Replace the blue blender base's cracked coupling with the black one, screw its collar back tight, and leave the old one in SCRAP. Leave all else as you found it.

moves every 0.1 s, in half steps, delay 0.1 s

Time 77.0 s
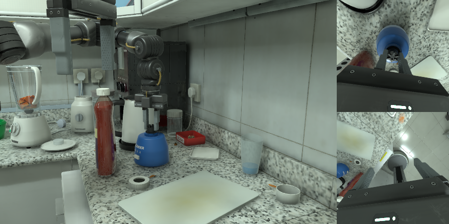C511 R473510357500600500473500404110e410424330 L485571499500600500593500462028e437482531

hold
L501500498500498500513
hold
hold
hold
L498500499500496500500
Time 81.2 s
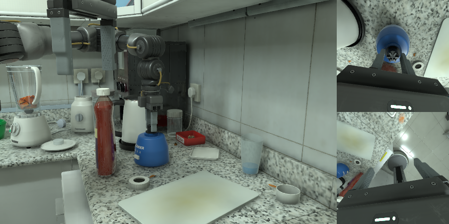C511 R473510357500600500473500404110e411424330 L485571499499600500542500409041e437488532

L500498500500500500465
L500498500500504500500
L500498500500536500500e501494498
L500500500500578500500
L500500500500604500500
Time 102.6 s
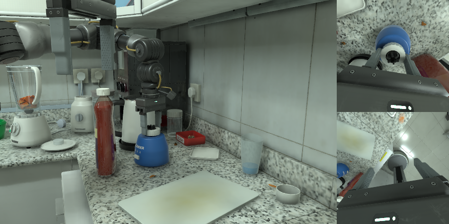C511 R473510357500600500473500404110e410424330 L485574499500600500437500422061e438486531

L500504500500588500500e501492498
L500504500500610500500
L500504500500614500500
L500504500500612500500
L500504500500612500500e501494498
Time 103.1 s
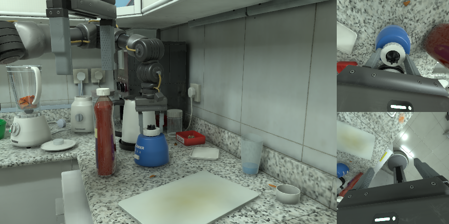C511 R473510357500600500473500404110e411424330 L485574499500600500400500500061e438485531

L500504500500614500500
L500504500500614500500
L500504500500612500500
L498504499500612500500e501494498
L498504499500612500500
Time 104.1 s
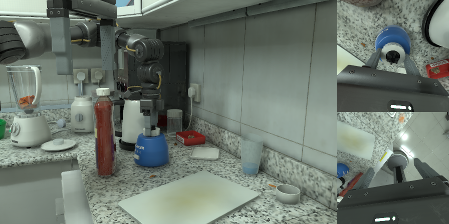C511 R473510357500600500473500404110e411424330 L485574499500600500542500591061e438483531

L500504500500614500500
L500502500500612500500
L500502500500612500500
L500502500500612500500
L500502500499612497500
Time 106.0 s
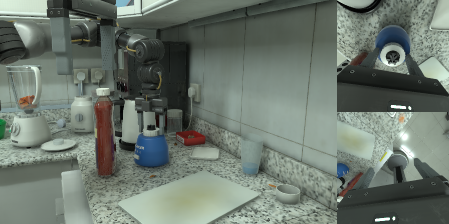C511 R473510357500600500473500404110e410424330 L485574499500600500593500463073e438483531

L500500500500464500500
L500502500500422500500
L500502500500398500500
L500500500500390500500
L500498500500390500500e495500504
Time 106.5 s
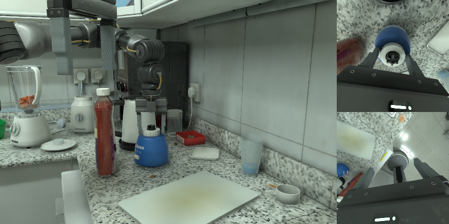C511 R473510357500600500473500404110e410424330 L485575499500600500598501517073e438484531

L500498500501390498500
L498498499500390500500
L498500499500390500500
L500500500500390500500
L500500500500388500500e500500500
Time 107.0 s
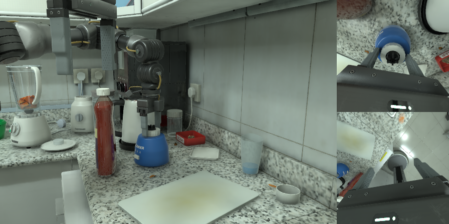C511 R473510357500600500473500404110e410424330 L485575499500600500540500592073e437486532

L500500500500390500500
L498498499500390500500
L498498499499390502500
L500500500499388502500e499502502
L500500500500390500500
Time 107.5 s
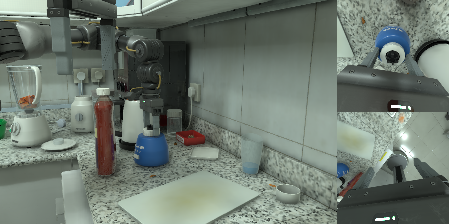C511 R473510357500600500473500404110e411424330 L485574499500600499437501578073e437487532

L500500500500390500500
L498498499500390500500
L500498500500388500500e501496498
L500500500500390500500
L500498500500390500500
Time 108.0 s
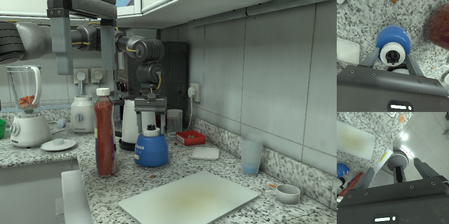C511 R473510357500600500473500404110e410424330 L485574499501600500400501499073e437487532

L497500501499390502500
L500500500499390502500
L500500500500390500500
L500498500500390500500e501498498
L500498500500392500500
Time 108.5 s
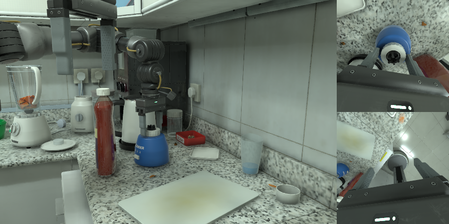C511 R473510357500600500473500404110e410424330 L485574500500600500454500411073e437488532

L501498498500392500500
L498500499500424500500
L500500500500466500500
hold
L500500500500500500460
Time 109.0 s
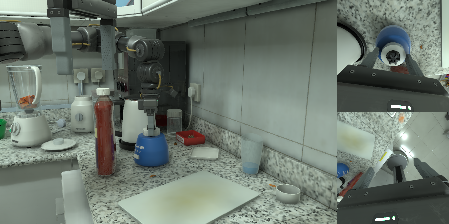C511 R473510357500600500473500404110e410424330 L485574500500600500505500400073e437489532

L498500499500500500460
L498500499500500500460
L499500502500500500490
L499500502500504500490
L499500502500536500490
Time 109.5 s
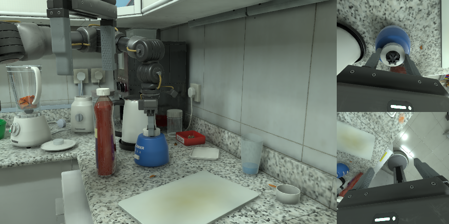C511 R473510357500600500473500404110e410424330 L485574499500600500505500400061e437489532

L499500502500578500500
L499500502500604500500e501492498
L499500502500612500500
L499500502500612500500
L499500502500612500500
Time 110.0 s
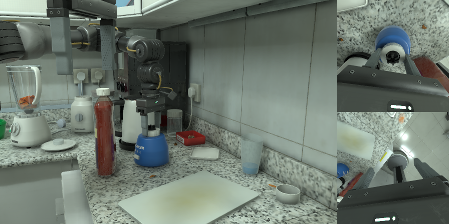C511 R473510357500600500473500404110e411424330 L485574499500600500436500423061e437488532

L499500502500610500500
L499500502500612500500e501492498
L499500502500610500500
L499500502500612500500
L499500502501612498500
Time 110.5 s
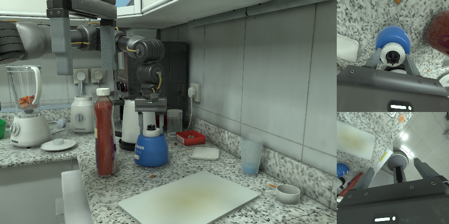C511 R473510357500600500473500404110e411424330 L485574499500600499401500512061e437487532

L499500502501610498500
L499500502501610498500e502494496
L501500503501610498500
L501500503501610498500
L501500503501610498500
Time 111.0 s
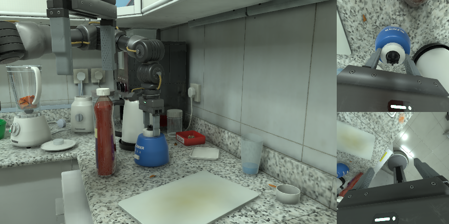C511 R473510357500600500473500404110e411424330 L485575499500600500455500589061e437486532

L501500503501610498500e501494498
L501500503501610498500
L499502502501610498500
L499502502500612500500e501494498
L499504502500612500500
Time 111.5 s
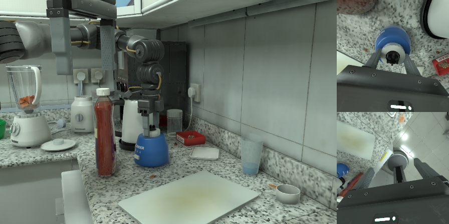C511 R473510357500600500473500404110e411424330 L485575499500600500550500587061e438486532

L499504502500610500500
L500506500500610500500
L499506502500610500500e501492498
L499506502500598500500
L499506502501582498500
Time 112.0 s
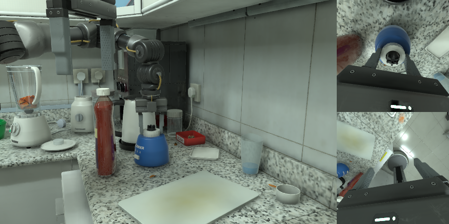C511 R473510357500600500473500404110e411424330 L485575499500600500600500500061e438484531

L499506502501564498500
L499506502501550498500
L499506502501532498500
L500504500500516500500
hold
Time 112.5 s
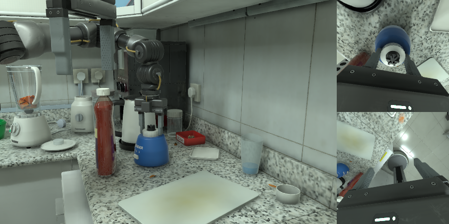C511 R473510357500600500473500404110e411424330 L485575499500600500593500464061e438484531

hold
L502500501500500500500
hold
hold
hold
L500500500
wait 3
L500500500500500500523
hold
hold
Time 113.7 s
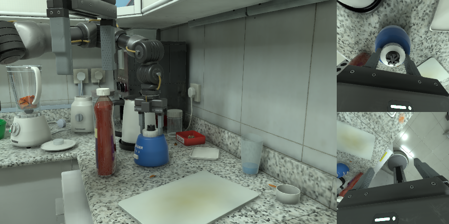C511 R473510357500600500473500404110e410424330 L485575499500600500593500464061e438484531

hold
L500498500
L500488500500502500500
L501472498
L500448496
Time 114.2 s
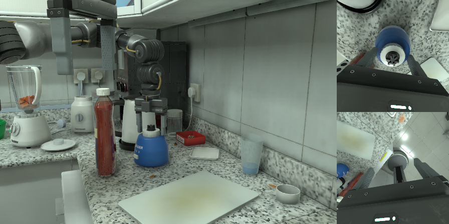C511 R473510357500600500473500404110e411424330 L485574500500600500593500463084e438483531

L501432489
L508444459
L516468427
L521488407
L525496402e558470438
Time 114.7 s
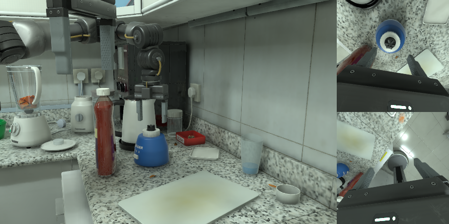C511 R473510358500600500473500404110e411424330 L487561489500600500593500463084e444477525

L521498409
L517498418
L512498436
L509498457
L505498478
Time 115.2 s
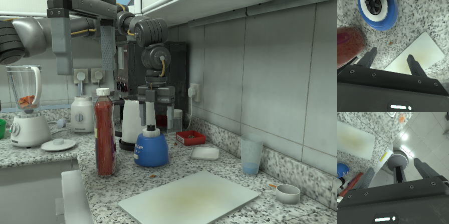C511 R473510357500600500473500404110e410424330 L492561470500600500593500463084e454473513

hold
L500500500
hold
hold
hold
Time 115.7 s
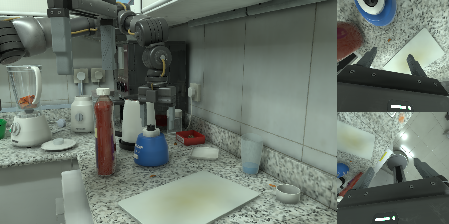C511 R473510357500600500473500404110e410424330 L492561467500600500593500463084e455472511

hold
hold
hold
hold
hold
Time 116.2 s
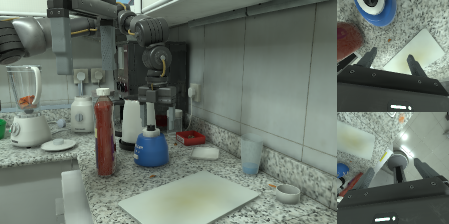C511 R473510357500600500473500404110e410424330 L492561467500600500593500463084e455472511

hold
hold
hold
hold
hold
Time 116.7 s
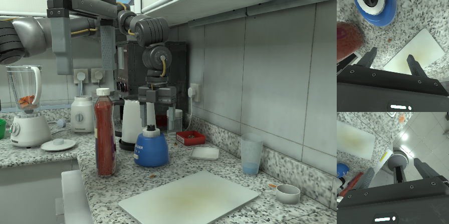C511 R473510357500600500473500404110e410424330 L492561467500600500593500463084e455472511

done
